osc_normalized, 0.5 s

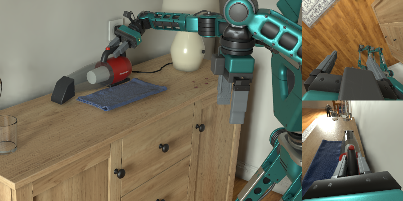R 585 -554 132, 68 55 -49, 70 -69 20, 32. L 389 413 296, 0 0 -100, 0 -100 0, 94. Camera 687 1356 696, -13 -92 -37, -99 12 4

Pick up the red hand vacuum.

[0.005, -0.003, 0.026, 0.000, 0.000, 0.000, 1.00, 0.000, 0.000, 0.000, 0.000, 0.000, 0.000, -1.00]
